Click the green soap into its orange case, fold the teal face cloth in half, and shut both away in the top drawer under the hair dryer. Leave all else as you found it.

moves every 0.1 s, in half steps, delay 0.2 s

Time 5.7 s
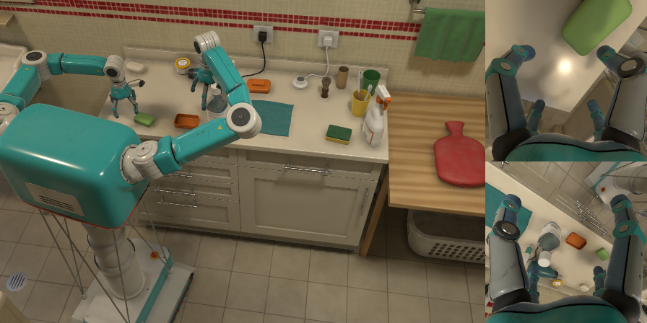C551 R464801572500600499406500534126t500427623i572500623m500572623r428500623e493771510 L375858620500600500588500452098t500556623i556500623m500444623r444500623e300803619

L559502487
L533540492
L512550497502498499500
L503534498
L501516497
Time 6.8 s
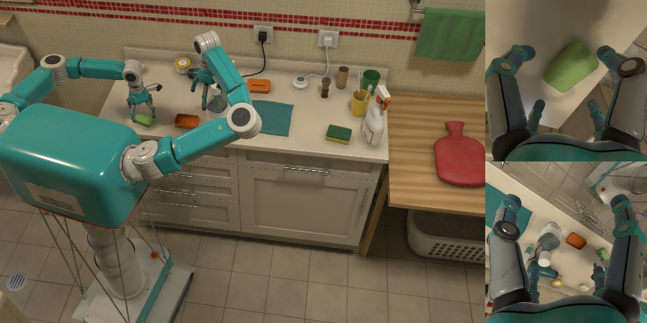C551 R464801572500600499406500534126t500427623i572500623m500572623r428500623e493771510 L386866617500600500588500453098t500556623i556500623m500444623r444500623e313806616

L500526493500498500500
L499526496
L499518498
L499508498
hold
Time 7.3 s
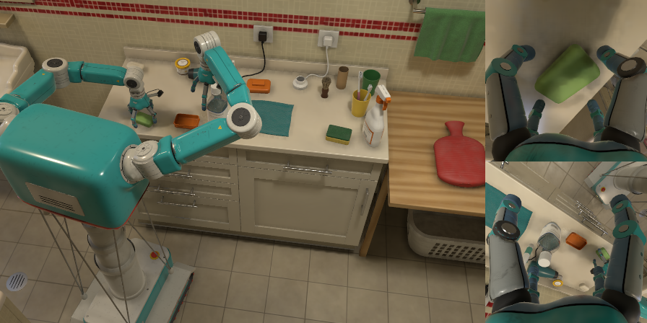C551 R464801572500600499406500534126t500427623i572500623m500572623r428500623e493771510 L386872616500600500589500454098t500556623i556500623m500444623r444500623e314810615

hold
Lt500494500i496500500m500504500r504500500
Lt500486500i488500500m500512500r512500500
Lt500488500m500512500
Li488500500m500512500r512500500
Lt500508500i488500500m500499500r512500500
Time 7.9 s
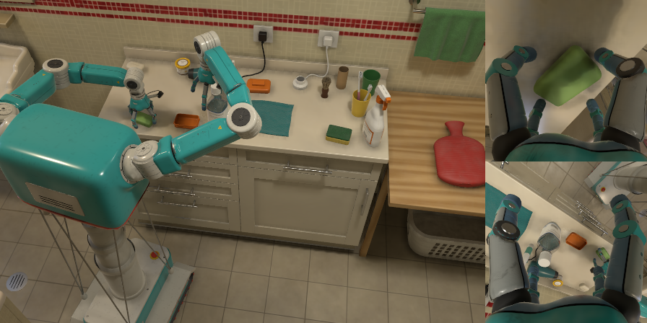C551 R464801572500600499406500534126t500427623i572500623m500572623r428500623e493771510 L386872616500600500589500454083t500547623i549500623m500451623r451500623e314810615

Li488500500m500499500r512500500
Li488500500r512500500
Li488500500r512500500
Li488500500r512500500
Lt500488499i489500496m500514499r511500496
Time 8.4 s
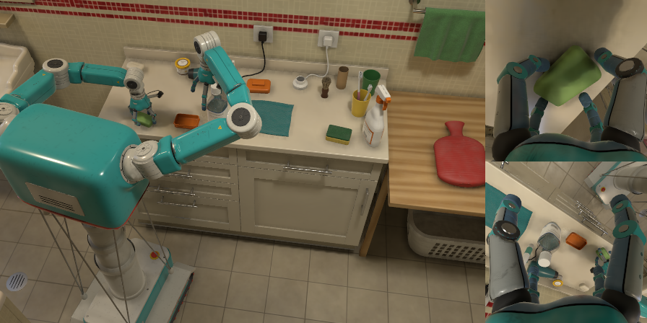C551 R464801572500600499406500534126t500427623i572500623m500572623r428500623e493771510 L386872616500600500589500454089t500553624i533500623m500451623r468500623e314810615

Lt500478497i477500489m500527495r522500489
Lt500472495i468500483m500536490r531500483
Lt500477496m500535490
Lt500478496
hold
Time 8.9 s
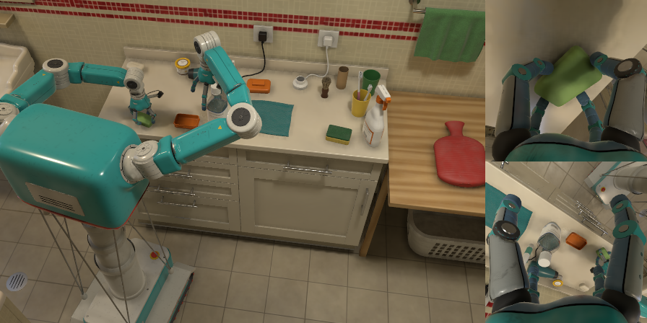C551 R464801572500600499406500534126t500427623i572500623m500572623r428500623e493771510 L386872616500600500589500454078t500546623i530500623m500455623r471500623e314810615

hold
L499480498
L500460500
L500438500
L499426498
L499432498
L501452497
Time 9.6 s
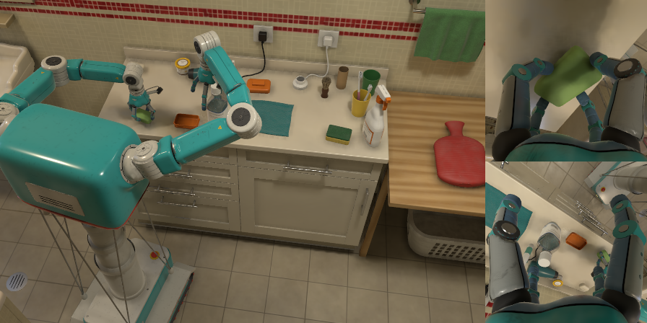C551 R464801572500600499406500534126t500427623i572500623m500572623r428500623e493771510 L386863616500600500589500454078t500546623i530500623m500455623r471500623e313804616

L499474498
hold
hold
hold
Li470499484r530499485 B500500505
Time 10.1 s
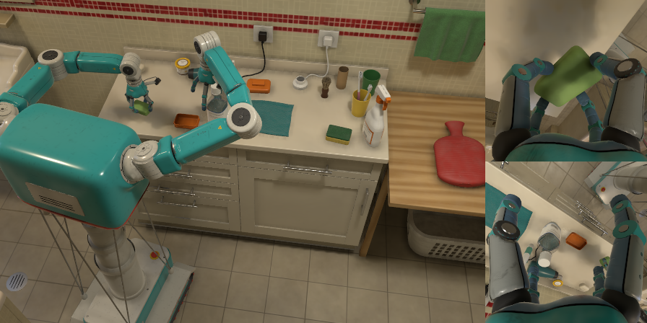C551 R464801572500600499406500534126t500427623i572500623m500572623r428500623e493771510 L386855616500600500589500454078t500546623i530500623m500455623r471500623e313801616

Li470499484r530499485 B499500519
L499496498i470499485r530499485 B498500538
R496496498 Li470499485r530499485 B498501550
Li470498485r530498485 B498503551
Li470498485r530498485 B499504543
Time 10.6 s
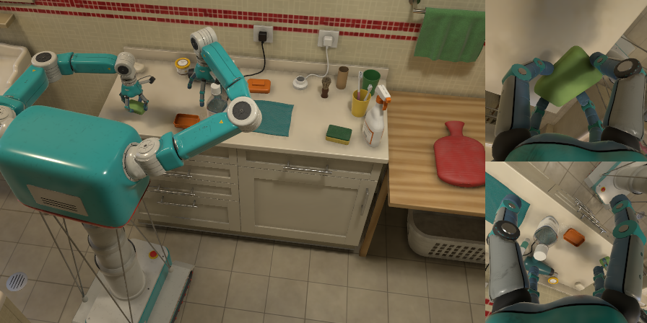C551 R459800581500600499403500526126t500427623i572500623m500572623r428500623e493771522 L377854618500600500593500462078t500546623i530500623m500455623r471500623e304801611

Li470498485r530498485 B499506527
Li470498485r530498485 B496508509
R502496495 Li470498485r530498485 B485508502
L501494493i470498485r530498485 B471508503
R499494485 Li470498485r530498485 B458505517
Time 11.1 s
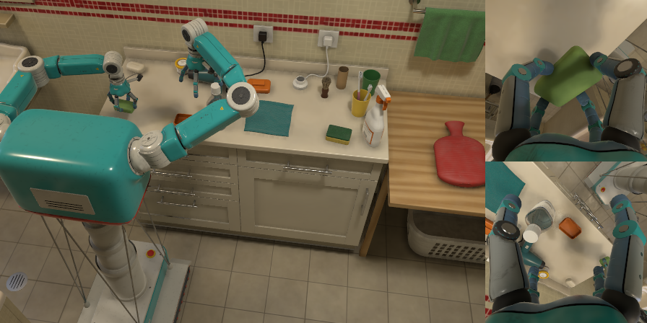C551 R455801585500600498402500520126t500427623i572500623m500572623r428500623e492771526 L371855617500600500595500467078t500546623i530500623m500455623r471500623e299801606

Li470498485r530498485 B449504520
Li470498485r530498485 B445503520
R500498500 Li470498485r530498485 B446502520
Li470498485r530498485 B451502519
Li470498485r530498485 B461501518
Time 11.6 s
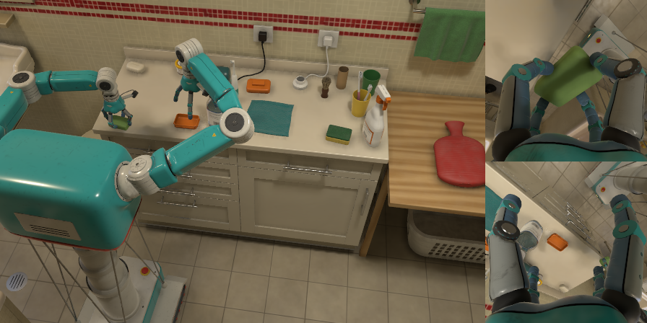C551 R450801557500600499402500521126t500427623i572500623m500572623r428500623e487771500 L366855590500600500594500467078t500546623i530500623m500455623r471500623e294801580

Li470497485r530497485 B475501517
Li470497485r530497485
Li470497485r530497486 B498501505
Li470497485r530497486 B502501491
Li470497485r530497486 B506501477
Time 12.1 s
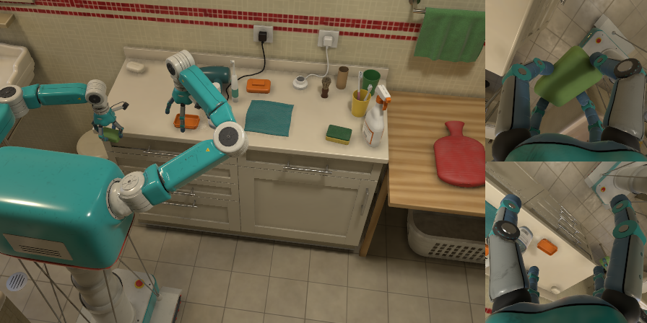C551 R445801549500600499402500518126t500427623i572500623m500572623r428500623e484771492 L360855580500600500595500469078t500546623i530500623m500455623r471500623e289801567

R499494489 Li470497485r530497485 B509500464
R501498497 Li470497486r530497486 B510499453
L503498501i470497486r530497486 B512498445
Li470497486r530497486 B514497441
R501496497 L502496499i470497485r530497486 B515494439
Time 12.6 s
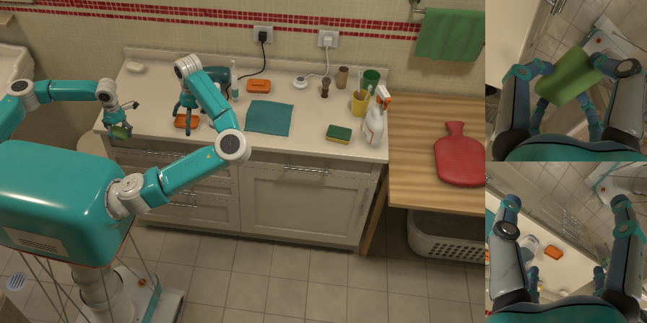C551 R454801540500600499405500530126t500427623i572500623m500572623r428500623e486771479 L374855581500600500591500458078t500546623i530500623m500455623r471500623e302801578

Li470497485r529497486 B517492436
L502498499500502500500i470497485r529497486 B519490436
Li470496486r529496486 B519487441
Li470496486r529496486 B520485444
Li470496486r529496486 B520482443
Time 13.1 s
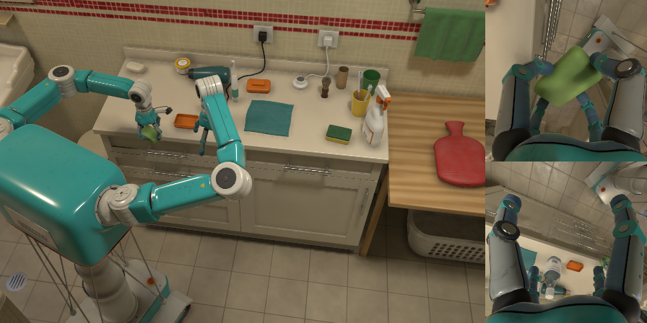C551 R471801515499600499418500557126t500427623i572500623m500572623r428500623e483771448 L407855578500600500574500433078t500546623i530500623m500455623r470500623e336801596

Li470496486r529496486 B521480442
Li470496486r529496486 B522477442
Li470496486r529496486 B522475442
Li470496486r529496486 B522473444
R499498497 Li470496486r529496486 B522471448
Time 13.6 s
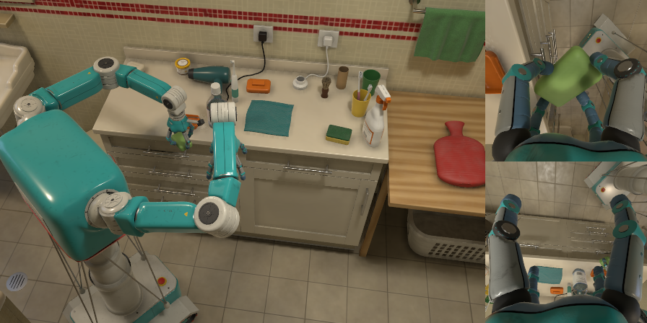C551 R481800487499600499438500578126t500427623i572500623m500572623r428500623e472771420 L437855566500600500551500414078t500546623i530500623m500455623r471500623e375801604

Li470496486m500535490r529496486 B520469453
Li470496486r529496486 B518466458
Li470496486r529496486 B516464465
Li470496486r529496486 B514462471
Li470496486r529496486 B512461478
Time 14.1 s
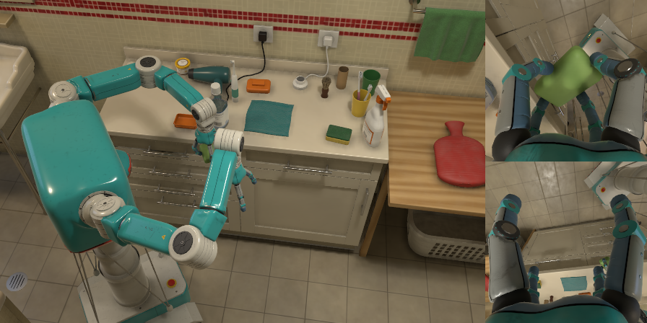C551 R484801463499600500459500591126t500427623i572500623m500572623r428500623e459771400 L461855551500600500528500404078t500546623i530500623m500455623r470500623e411801603

R500498500 Li470496486r529496486 B510459485
Lt500479496i471496486m500535489r529496486 B507458494
R498496502 L498496500500498500500i471496486r529496486 B504457503
Li471496486r529496486 B502455511
Li471496486r529496486
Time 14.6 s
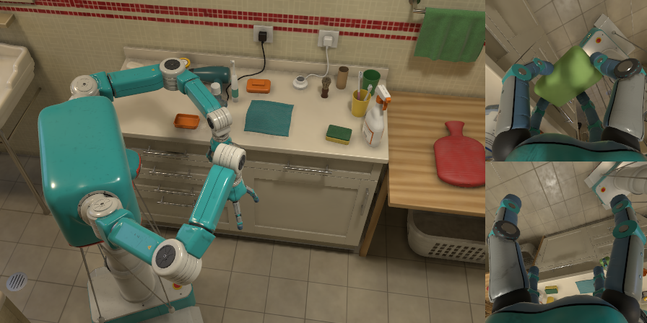C551 R484801453499600500471500596126t500427623i572500623m500572623r428500623e451771393 L472855542500600500517500401078t500546623i530500623m500455623r471500623e428801600

L498496500i471496486r529496486
Li471496486r529496486
Li471496486r529496486
Li471496486r529496486
Li471496486r529496486
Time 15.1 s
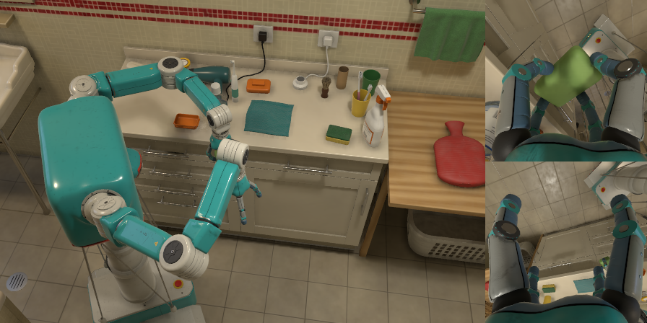C551 R486800457499600500467500595126t500427623i572500623m500572623r428500623e456771396 L471855545500600500520500402078t500546623i530500623m500455623r471500623e425801602

Li471496486r529496486
Li471495486r529495486
Li471495486r529495486
Li471495486r529495486
L494498505500496500500i471495486r529495486 B500500500
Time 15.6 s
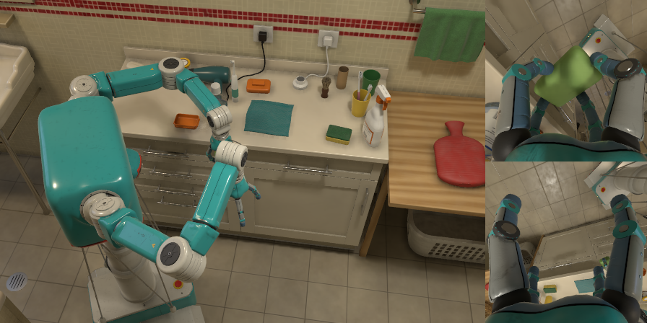C551 R485800455499600500468500595126t500427623i572500623m500572623r428500623e454771395 L471855544500600500519500402078t500546623i530500623m500455623r471500623e426801601

L481498514500490500500i471495486r529495486
L463498531500480500500i471495486r529495486
R492496495 L444496547500470500500i471495486r529495486
L427494558500462500500i471495486r529495486
R498496502 L422496568500458500500i471495486r529495486
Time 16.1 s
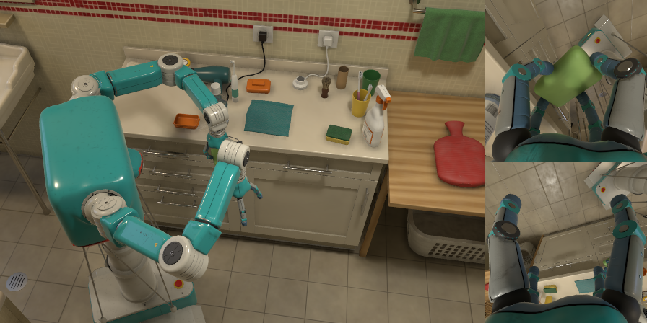C551 R486801455499600500468500595126t500427623i572500623m500572623r428500623e455771395 L465855551500600500533500406078t500546623i530500623m500455623r471500623e422801610

L424498572500456502500i471495486r529495486
L424498570500456502500i471495486r529495486
L422498568502456500500i471495486r529495486
L420498566502456500500i471495486r529495486
R498498500 L428496570500456502500i471495486r529495486
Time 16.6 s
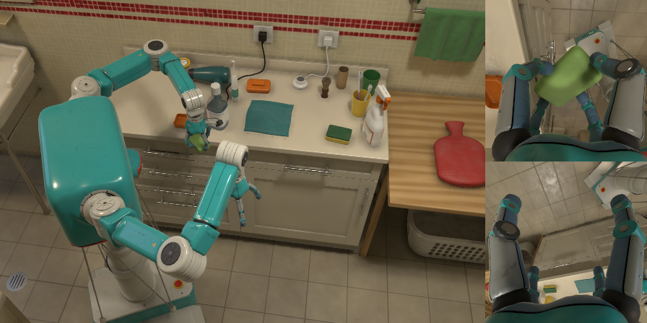C551 R485800456499600500468500595126t500427623i572500623m500572623r428500623e454771395 L444855570501600500568499427078t500546623i530500623m500455623r471500623e405801632

L437496579500456502500i471495486r529495487
L451498588500456502500i471495486m499535489r529495487
L468498594500458500500i471495486m499535489r529495486
L488498595500462500500i471495486m499535489r529495486
L506498595502466502500i471495486m499535489r529495486
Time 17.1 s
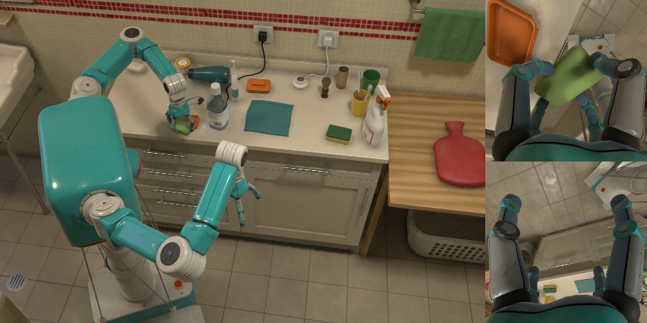C551 R485800456499600500468500595126t500427623i572500623m500572623r428500623e454771395 L429855593501600500592499461078t500546623i530500623m500455623r470500623e380797647

L511498581502472500500t500480496i471495486m499535489r529495486
L509496557500480500500i471495486m499535489r529495486
L503496532500488500500i471495487m499535489r529495487
Li471495487m499535489r529495487
Li471495486r529495486
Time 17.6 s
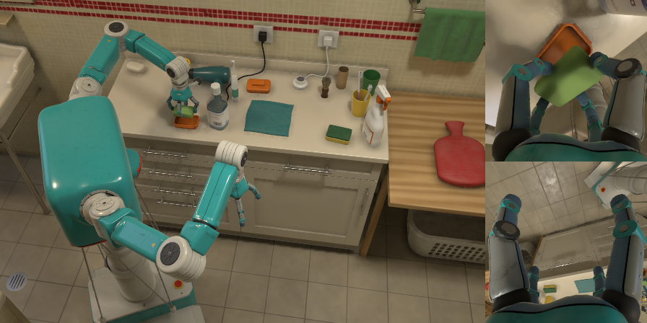C551 R485800456499600500468500595126t500427623i572500623m500572623r428500623e454771395 L431855611500600500599500483078t500546623i530500623m500455623r470500623e370794650

Li471495486r529495486
Li471495486r529495486
Li471495486r529495486
L500498500i471495486r529495486
L500508502i471495487m499535489r529495487
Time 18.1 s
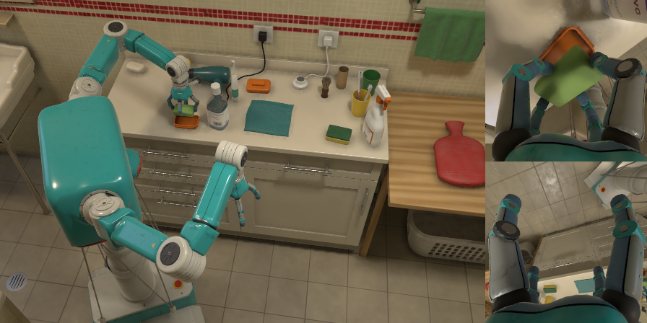C551 R485800456499600500468500595126t500427623i572500623m500572623r428500623e454771395 L431855612500600500599500483078t500546623i530500623m500455623r471500623e369794650

L500520502i471494487m499535489r529494487
L502536504i471494486r529494486
L502546506i471494486r529494486
L500542504i471494487m499535489r529494487
L500532500i471494487m499535489r529494487
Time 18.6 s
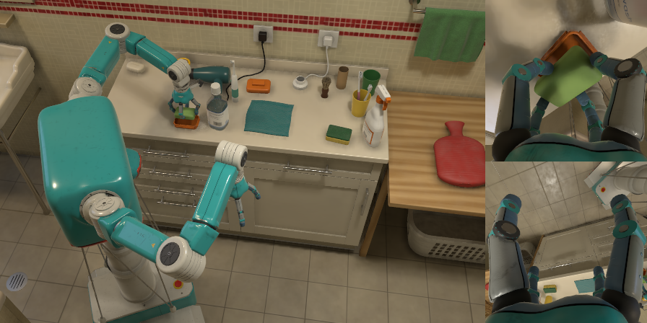C551 R485800456499600500468500595126t500427623i572500623m500572623r428500623e454771395 L431863613500600500599500483078t500546623i530500623m500455623r471500623e370798650

L498522498i471494487m499535489r529494487e502506500
L498516500t500485497i478498491m499527493r522498491
L498508500t500495500i492498498m500510499r508498498
Lt500501500i501500500m500499500r499500500
Lt500502500i502500500m500498500r498500500
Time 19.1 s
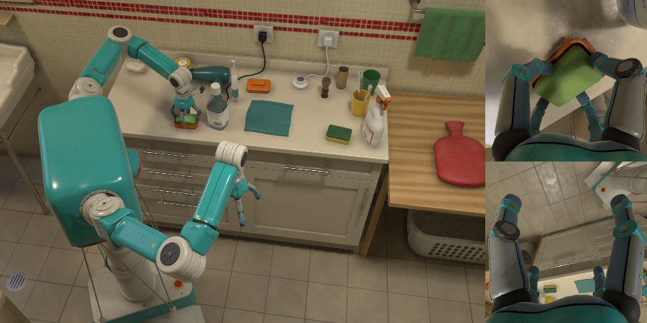C551 R485800456499600500468500595126t500427623i572500623m500572623r428500623e454771395 L431870613500600500599500483079t500547623i530500623m500454623r470500623e371800650

L500498500t500503500i503500500m500497500r497500500
Lt500504500i504500500m500497500r496500500
Lt500511500i522500499m500489500r478500499
Lt500512500i530500499m500487500r468500498
Lt500507500i522500500m500492500r476500499
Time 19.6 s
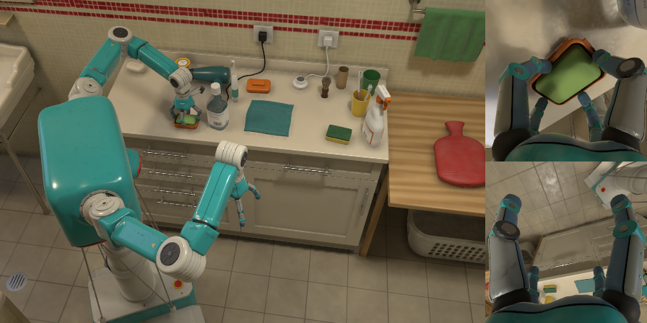C551 R485800456499600500468500595126t500427623i572500623m500572623r428500623e454771395 L432870613500600500599500483091t500553623i537500623m500449623r462500623e371801650

Lt500499500i510500500m500499500r490500500
Lt500497500i501500500r500500501
Lm500501500r502500500
Lr502500500
hold
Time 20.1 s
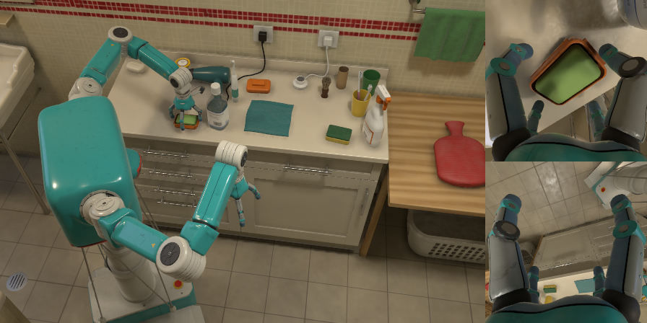C551 R485800456499600500468500595126t500427623i572500623m500572623r428500623e454771395 L432870613500600500599500483102t500558623i558500623m500442623r441500623e371801650

hold
L498484500
L498466500
L498442502
L493426507500498500500t500501500i501500500r499500500
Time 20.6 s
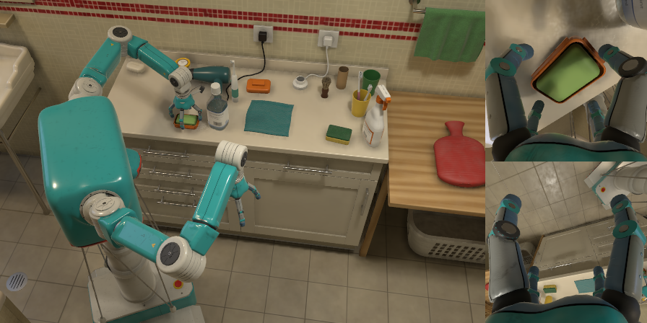C551 R485800456499600500468500595126t500427623i572500623m500572623r428500623e454771395 L432867613500600500599500483102t500558623i558500623m500442623r442500623e371799650

L488418519500496500500
L481416531500494500500m500499500
L475418540500492500500t500501500i501500500r499500500
L470420548500490500500t500502500i502500500m500498500r498500500
L470420552500490500500
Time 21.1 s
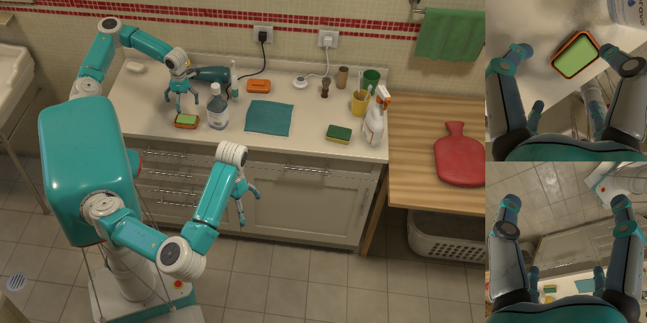C551 R485800456499600500468500595126t500427623i572500623m500572623r428500623e454771395 L428846619500600500599500487104t500559623i559500623m500442623r441500623e362788651

L470422552500490502500t500502500i502500500m500498500r498500500
L468422552500490502500
L468422552500490500500t500502500i502500500m500498500r498500500
L470424552500490500500t500501500
L472430548500490500500i501500500r499500500
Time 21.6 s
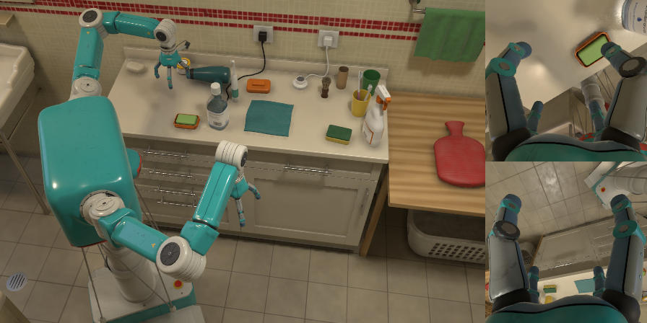C551 R485800456499600500468500595126t500427623i572500623m500572623r428500623e454771395 L419823635500600500600500498109t500562623i561500623m500439623r439500623e349779649

L479448534
L486466521500496500500
L493482509
hold
hold
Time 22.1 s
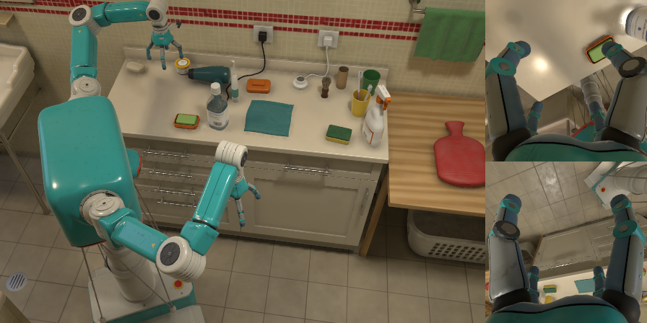C551 R485800456499600500468500595126t500427623i572500623m500572623r428500623e454771395 L415813642501600499600499503110t500562623i562500623m500439623r438500623e344775648

hold
hold
L498500500
hold
hold
